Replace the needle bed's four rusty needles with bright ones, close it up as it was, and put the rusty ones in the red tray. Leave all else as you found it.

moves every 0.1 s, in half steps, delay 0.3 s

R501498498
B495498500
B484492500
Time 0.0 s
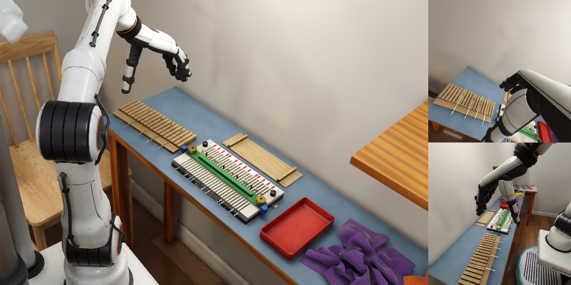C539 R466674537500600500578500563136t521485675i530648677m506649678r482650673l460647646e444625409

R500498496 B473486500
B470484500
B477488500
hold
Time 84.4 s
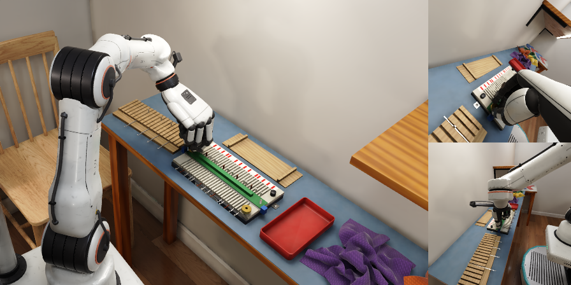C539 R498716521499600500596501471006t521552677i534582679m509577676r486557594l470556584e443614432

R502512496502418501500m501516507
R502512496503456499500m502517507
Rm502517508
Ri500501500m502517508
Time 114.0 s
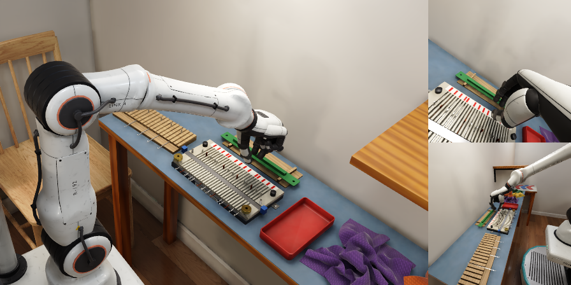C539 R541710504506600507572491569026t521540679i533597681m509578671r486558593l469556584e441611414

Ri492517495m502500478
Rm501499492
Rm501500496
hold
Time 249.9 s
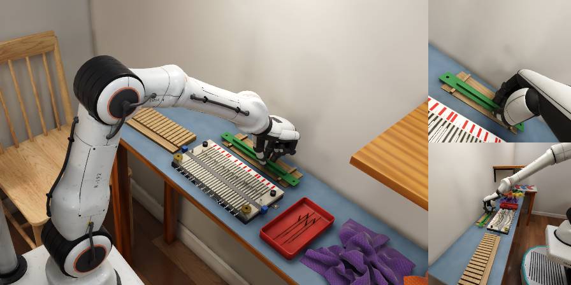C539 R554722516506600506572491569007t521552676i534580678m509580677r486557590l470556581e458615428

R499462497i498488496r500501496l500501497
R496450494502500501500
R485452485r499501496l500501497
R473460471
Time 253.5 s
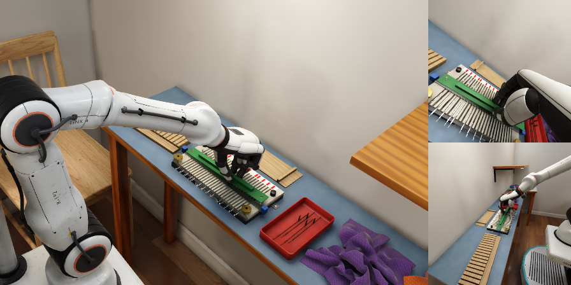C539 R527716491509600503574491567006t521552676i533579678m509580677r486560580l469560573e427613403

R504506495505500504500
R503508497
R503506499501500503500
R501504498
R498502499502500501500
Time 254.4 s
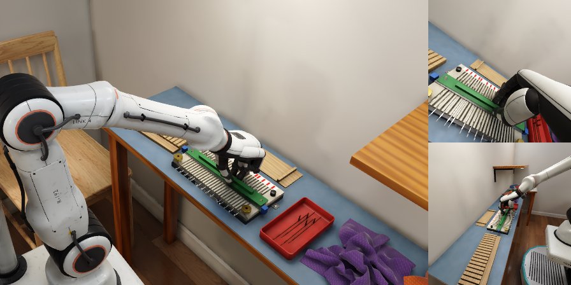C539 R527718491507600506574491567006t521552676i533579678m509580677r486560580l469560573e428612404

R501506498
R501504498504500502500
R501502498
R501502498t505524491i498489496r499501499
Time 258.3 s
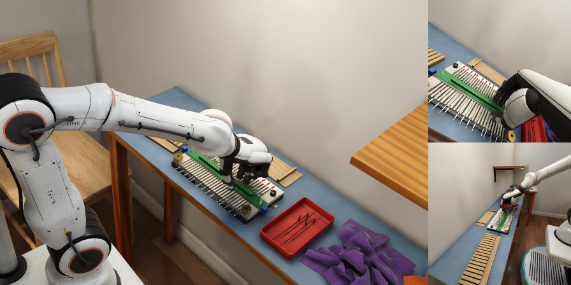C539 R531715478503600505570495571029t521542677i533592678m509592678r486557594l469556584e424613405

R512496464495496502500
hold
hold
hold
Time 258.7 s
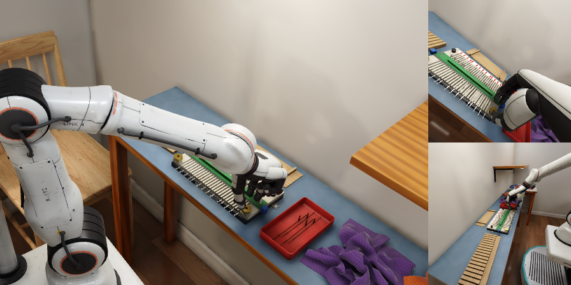C539 R535713463500600501566499575029t521541677i533592678m509592678r486557594l469556584e424613408

R498516499
R495530496
R497532497
R498526499
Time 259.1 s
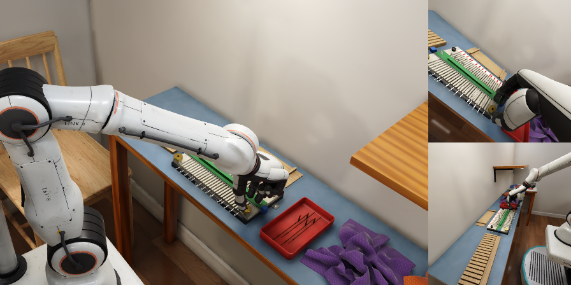C539 R536714463500600500566500575029t521541677i533592678m509592678r486557594l469556584e425613408

R498516499
hold
hold
hold
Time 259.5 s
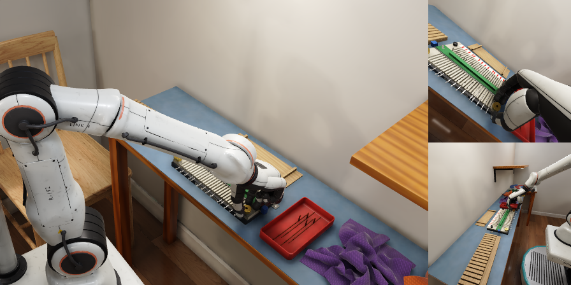C539 R535720463500600500566500575029t521541677i533592678m509592678r486557594l469556584e427612409

Rt500506500i500494500m500494500
hold
Rt500506500i500493500m500494500
Rt500505500i500493500m500494500
Rt500499500i500498500m500494500
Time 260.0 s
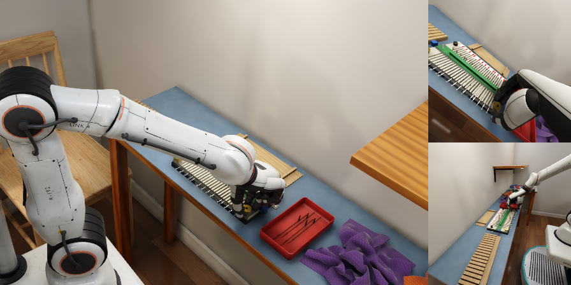C539 R535720463500600500566500575021t521545677i533588679m509588678r486557594l469556584e427612409

Rt501504499i500497499m500499499r500500499
Rt501509497i499496498m500499498r500500497l501500498
Rr500500496l501501496
Rt501507498i499497499r500500496
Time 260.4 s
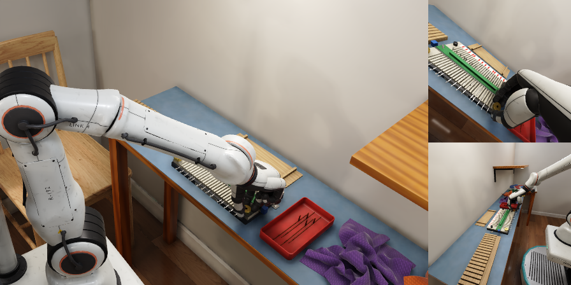C539 R535720463500600500566500575019t521544677i534585679m509584679r486557594l469556584e427612409

Ri499496499r500500496l501501496
R500494500m500497499r500500496l500501497
R500488500r500500496l500501497
R504476502500502500500r500501496l500501497
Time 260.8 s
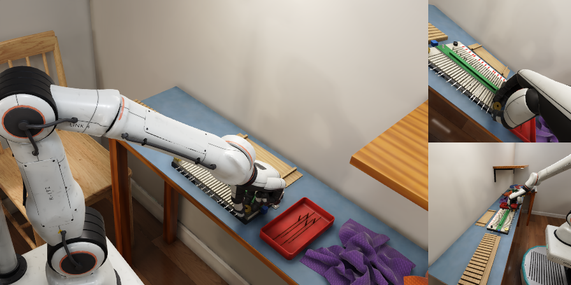C539 R535720463500600500566500575018t521546676i534585679m509585678r486557589l470557580e427612409

R509462508500508500500l500501497
R517466516500518500500r500501497
R527486523497530501500t501507498i499495498r499502498l500500498
R532502527497534501500t501508498r499502498
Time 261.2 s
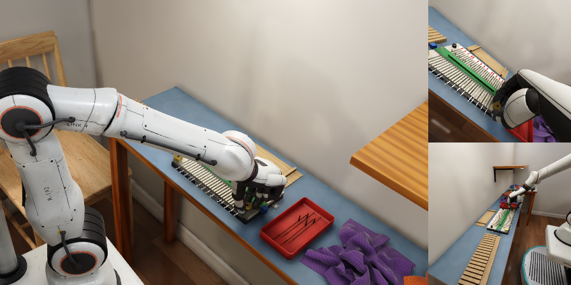C539 R536715463500600500568500574018t521546676i534585679m509585678r486558584l469558576e425612408

R533506530501534498500r499502498l500500498
R531504529501532498500r500502497l500501498
R520502520501522498500
hold
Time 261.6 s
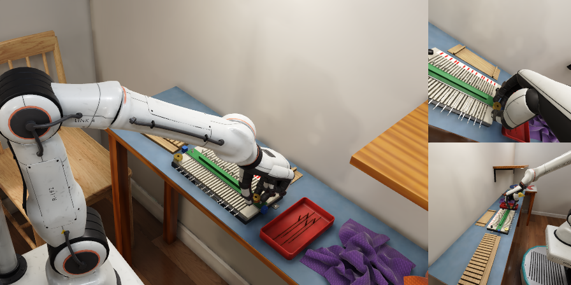C539 R542714469499600500583501555017t521546676i534585678m509585678r485560582l469558574e430612408

hold
hold
R500504500
R500508500
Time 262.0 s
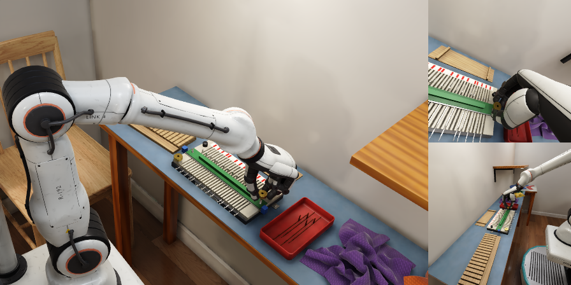C539 R545715472499600500588500547017t521546676i534585678m509585678r486561580l469559572e433612409

R500508500500502500500
R500508500500504500500
R500508500500506500500
R500508500500510500500
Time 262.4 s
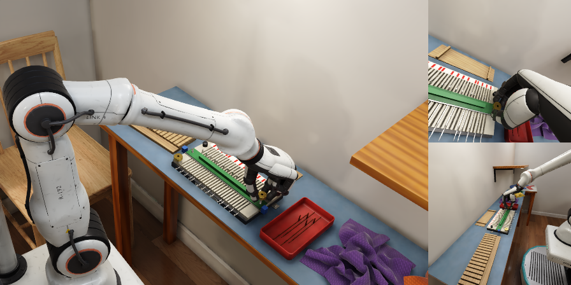C539 R545716472500600500589500546017t521546676i534585678m509585678r486561580l469559572e433612409

R498508499500516500500
R498508499500520500500
R498506499498526499500
R498502499498530499500
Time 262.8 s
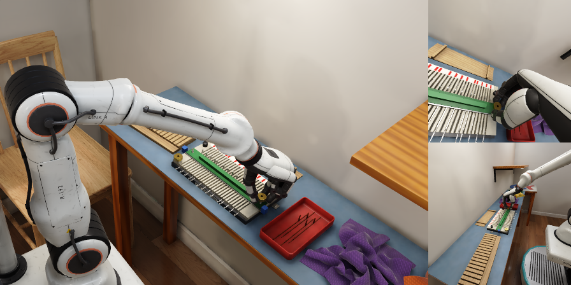C539 R545718472499600500592500539017t521546676i534585678m509585678r486561580l469559572e434612410

R498500499498532499500
R500500500500530500500
R500500500500518500500
hold
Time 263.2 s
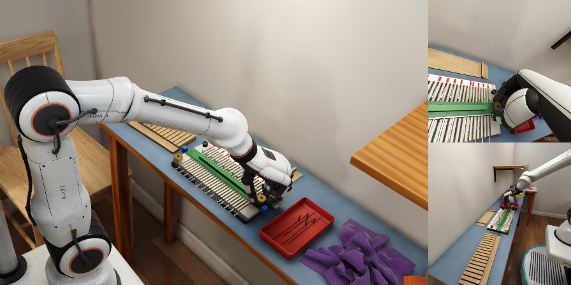C539 R545719472500600500598500521017t521546676i534585678m509585678r486561580l469559572e434612409

hold
Rt501506499i500497499
Rt500502500i500499500m500499500
Rt500499500i500501500m500501500
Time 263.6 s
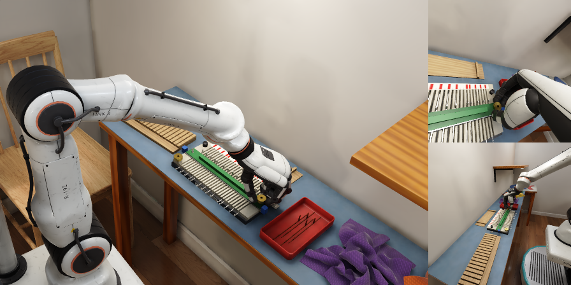C539 R545719472500600500599500511018t520545677i534585678m509586678r486561580l469559572e435611410

Rt500499500i500502500m500502500
R499492497t500498500i500502500m500502500
R499482497t500498500i500503500m500503500
R499474497t501496500i500506500m500505500r500499502l500499502
R501474498i500505500r500500505
R501484498i500503500r500499506l501497507
Rr500495506l501499504
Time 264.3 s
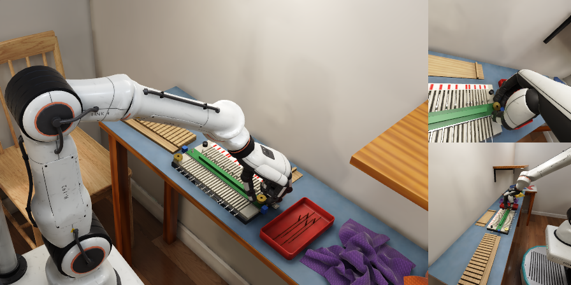C539 R545716472500600500599500511024t520543677i534588678m509589678r486561580l469559572e434612409

Rr500496506l501498507
Rr500499506l501499506
Rt501504500i500496500m500496500r500501506l501499506
R500500500500504500500t501509500i500494500m500494500
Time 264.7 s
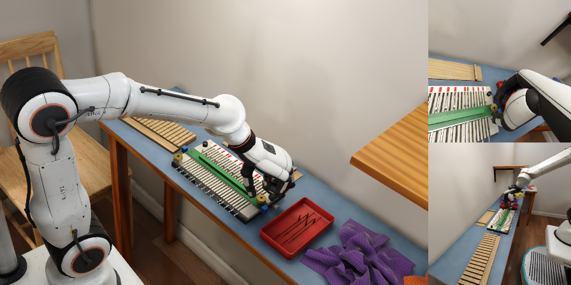C539 R545714472500600500599500511030t521541677i534592678m509592678r486557587l469557578e433612408

R500500500500510500500t500510500i500494500
R500500500500512500500t500505500i500494500m500494500
R500498500500510500500t500500499i500498500m500499500
R500498500500510500500t500503499i499496499m500496499r500500498l501500499
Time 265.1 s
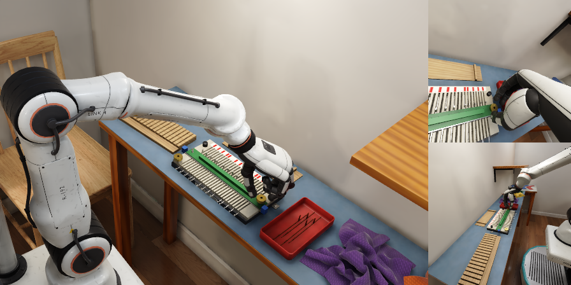C539 R545714472500600500600500508020t522546677i534588678m509588678r486557594l470556585e434612409

R500500500500510500500t500501500r500499500l501500500
Rt500501500m500498499r500500499
Rt500504499i500497499m500497499r500500497l500500497
Rt501506498i500497499m500497499r500500496l501500496
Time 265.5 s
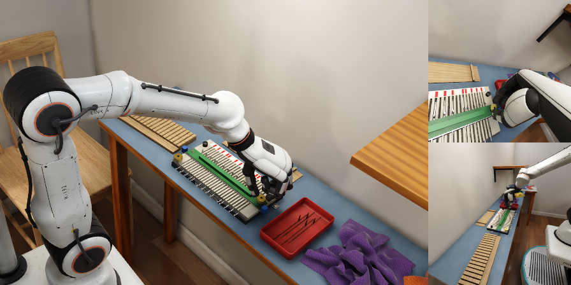C539 R545714472500600500600500500011t521550676i533583678m509584678r486557593l470556584e435612409

Rr500500496
R498500499i500498500r500500496l501501496
R498510499r500500496
R501520498500506500500r500501496l500501497
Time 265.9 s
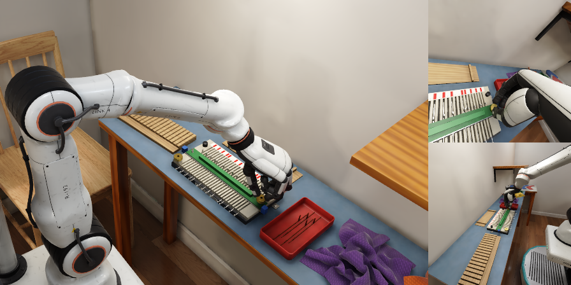C539 R545714472500600500600500499003t522555675i533580677m509580677r486557590l470556581e435612409

R500518500500534500500t499494502i500503501m500502501r500500507l500499506
R496512498499564502500t499497501i500503501m500500501r499500506l500499505
R496512498497580501500t500501500i500502501m500499500r499501502l500500501
R498514499497592501500m500498500r500500496l501501496
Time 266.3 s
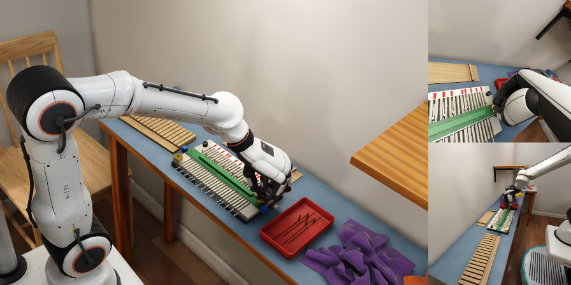C539 R545715472500600501600500493000t522556674i533576676m509580676r486557586l470557578e437611411

R498512499498600504500t500498501i501505502m500502501r500500503l500500502
R498512499498604506500i502507503m500503502r500500503l500500502
R499512502498608504500m500504502r500500503l500500502
R500512500498612504500i502508503m500504502r500500502l500499502
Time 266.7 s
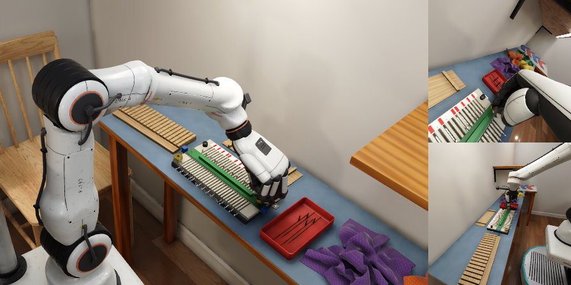C539 R545715472502600501576499435001t522556675i532576676m509579676r486557589l470557580e450613423

R499510502500618504500i500500499l500499502
R499510502500616504500m500504503l501499502
R499512502501614503500i499498499m500504503
R500512500502618501500
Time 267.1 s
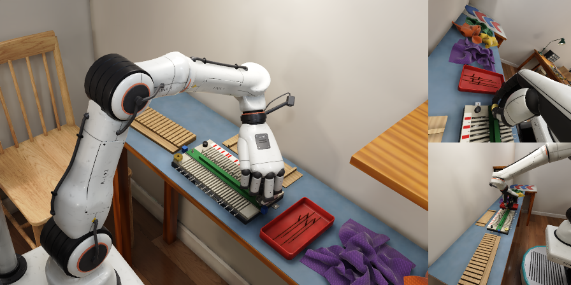C539 R545716472502600500503500400008t521552676i534584679m509580677r486557593l469556584e469621440

R500510500504616502500
R500510500504614502500m501505504
R501510498502604501500
R501506498502582501500
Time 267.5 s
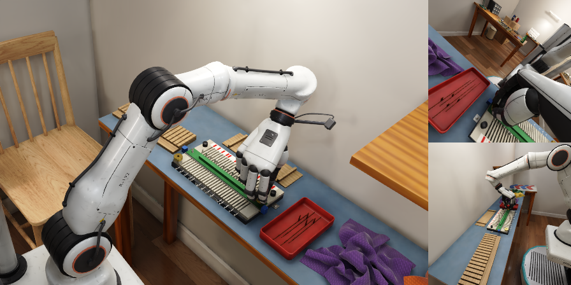C539 R545716472501600499425500434008t522552676i533582678m509580676r486557594l470555585e484630442

R501496498503542499500m500507505
R498490499503498499500m500507504
R497492501502450501500m500506503
R497496501502418501500m500502500
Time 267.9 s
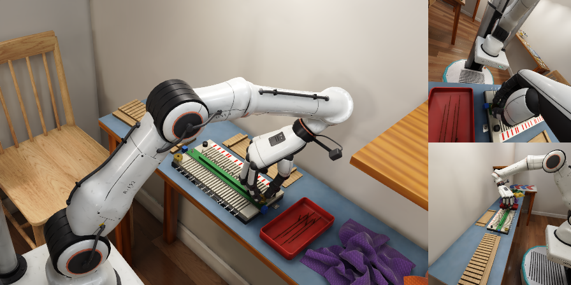C539 R546715472500600499400500496008t522552676i533582678m509580678r486557594l470555585e488630436

R497500501500400500500m500496498
R496498500500388500500m500495497
R496498500498382499500
R498496499498384499500
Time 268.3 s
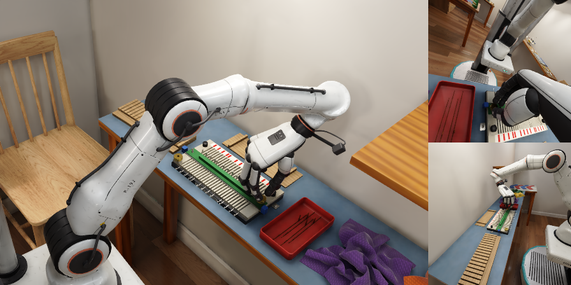C539 R546714472500600501410500457011t522552676i533582678m509586681r486557594l470555585e485630441

R498498499498384499500
R496498498499382497500
R496496498499386497500
R497496497501388498500
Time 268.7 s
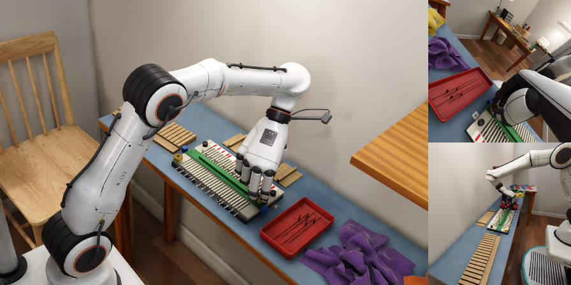C539 R546715472499600501477501403008t522552676i533582678m509582678r486557594l470555585e470622440

R497496497501392498500
R497496497501394498500
R496496498501402498500
R496498498501416498500
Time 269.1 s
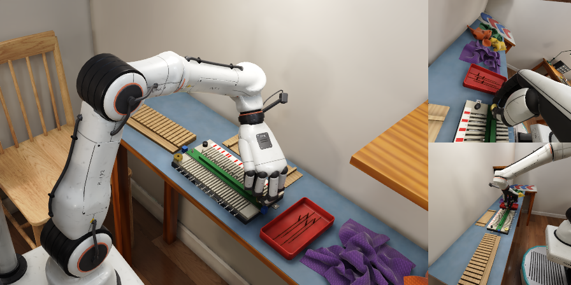C539 R545715472499600500558501419008t522552676i533582678m509582678r486557594l470555585e452613425

R499498497503422499500
R499500497503436497500
R499510497503464497500
R499516497503504499500
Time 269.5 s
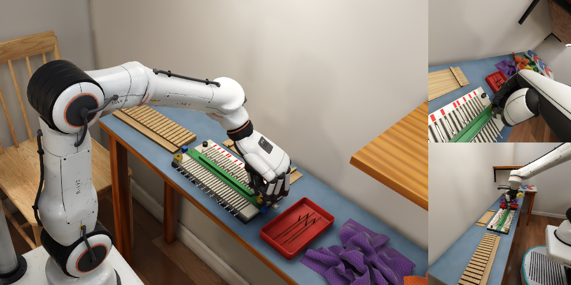C539 R545715472499600499597501476008t522552676i533581678m509582678r486557594l470555585e439611412

R498514499502544501500
R496512500500572500500
R496512500500586500500m500502502
R497512501499594502500
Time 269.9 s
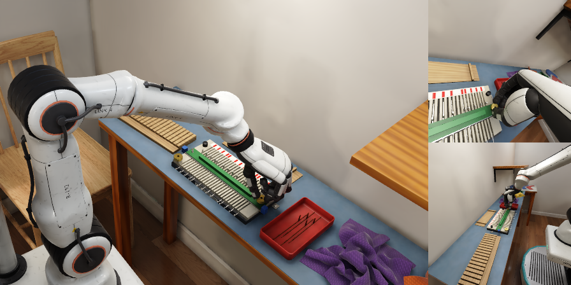C539 R545716472500600500600500495008t522552676i533581678m509580677r486557594l470555585e436611410

R497512501498602504500
R499510502498606504500m500503503
R499510502498610504500
R499512502501612503500m500503503
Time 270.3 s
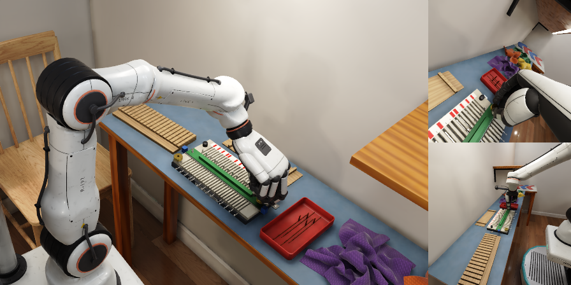C539 R545716472501600501573500431008t521552676i533581678m509580676r486557594l470555585e451613425

R499512502501616503500
R499512502501618503500
R501512503501618503500m500503503
R501512503503616503500
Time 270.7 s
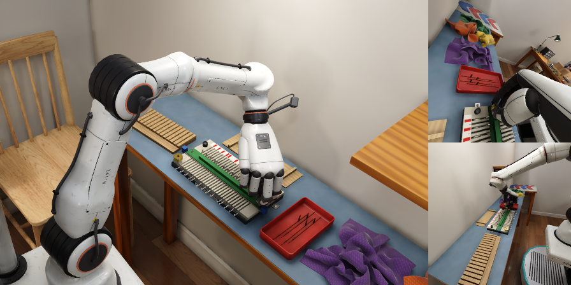C539 R545715472502600500498500400008t522552676i533581678m509581677r486557594l470555585e470622440

R502512501504616502500
R501512498502610501500
R502512496502600501500
R503510499503570499500
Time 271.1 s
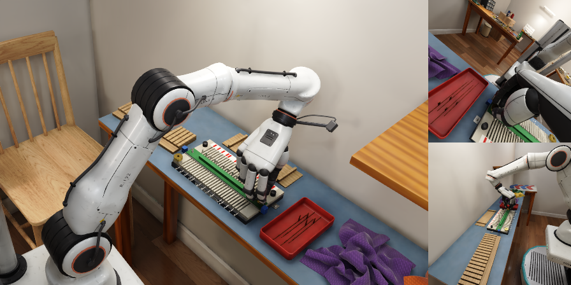C539 R545716472500600499421500439008t522552676i533581678m509581677r486557594l470555585e485630441

R503510499503532499500m501506504
hold
Rm500506504
Rm500507504
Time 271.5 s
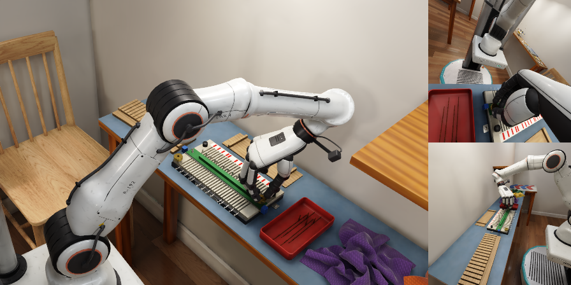C539 R545716472500600499400500497007t522552676i533581678m509580677r486557594l470555585e488630436

R501504498
R501494498m501508504
R499492497501476498500m501508504
R498494499501438498500
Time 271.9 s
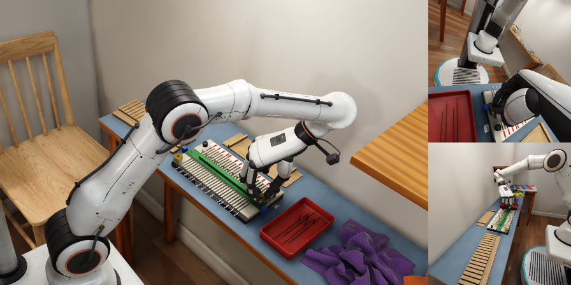C539 R545716472499600500400499498007t522552676i533581678m509580677r486557594l470555585e488630436

R497496501500412500500m500497498
R497498503498396499500m499495497
R497498501498388499500m499495497
R496498500498382499500
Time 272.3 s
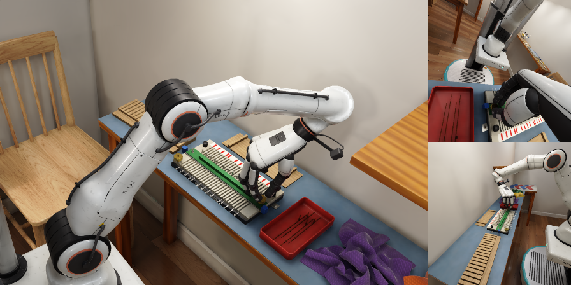C539 R546715472500600501403501477011t522552676i533582678m510588681r486557594l470555585e487630438

R496498498498382499500
R497498497496382498500m500499500
R496496498498382499500
R496496498499384497500
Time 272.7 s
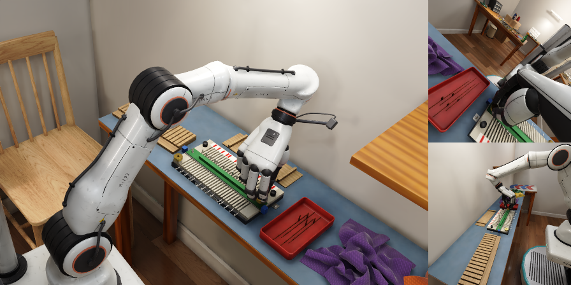C539 R545715472500600501461501408009t522552676i533581678m509582678r486557594l470555585e473623441

R497496497501388498500
R496498498501394498500
R499498497501398498500
R497496497501406498500
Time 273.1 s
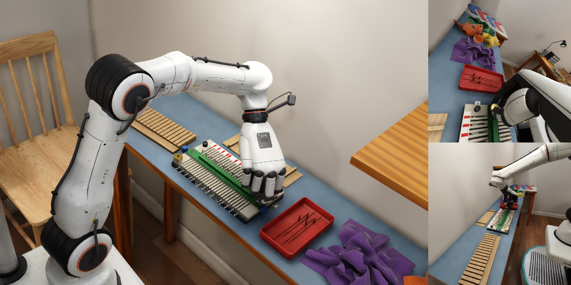C539 R545715472499600500547500412008t522552676i533581678m509582678r486557594l470555585e454614428

R497496497503418499500
R499496497503426499500
R501502498503446497500
R499512497503476497500
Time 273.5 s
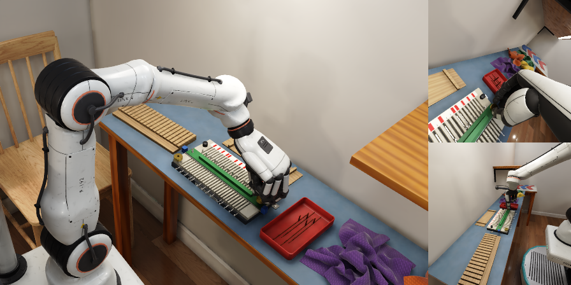C539 R545715472499600499594501467008t522552676i533581678m509582678r486557594l470555585e440611413

R498516499501516498500
R498512499500554500500
R497512501500576500500
R497510501500588500500m501502502
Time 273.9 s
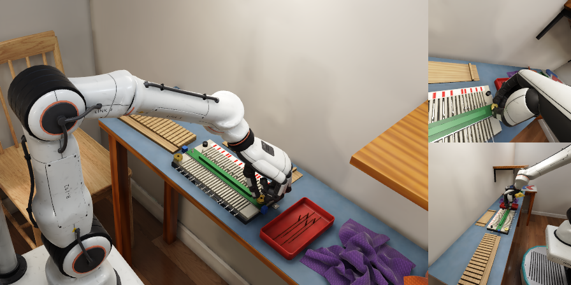C539 R545716472500600500600500496008t522552676i533581678m509580677r486557594l470555585e437611411

R497510501499596502500
R497510501499602502500
R497510501501610503500m500502502
R497510501500612504500m500502502
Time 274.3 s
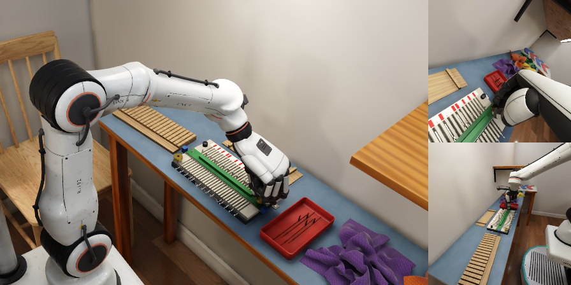C539 R545716472501600500581499442008t522552676i533581678m509581677r486557594l470555585e448612422

R499512502500616504500
R498512504500616504500
R499512502501616503500
R501512503501618503500
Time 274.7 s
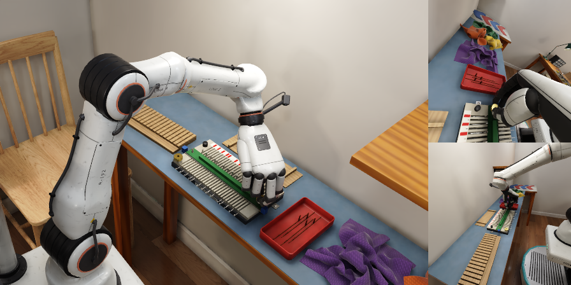C539 R545716472502600500512500401008t522552676i533581678m509581677r486557594l470555585e467620438

R501512503504616502500m499502502
R502510501504616502500
R503510497502608501500
R501508498502596501500m500503503
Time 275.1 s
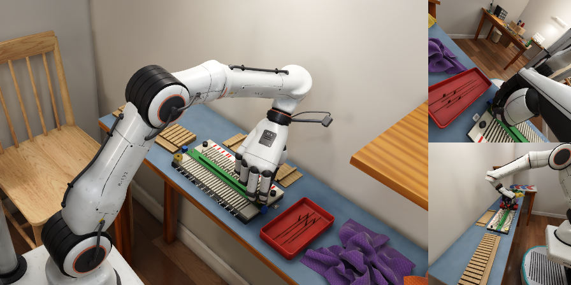C539 R545716472501600499440499420008t522552676i533581678m509582677r486557594l470555585e480628443

R501500498503560499500
R501490498503518499500m501504504
R500492500503468499500m501504503
R498494499503428499500
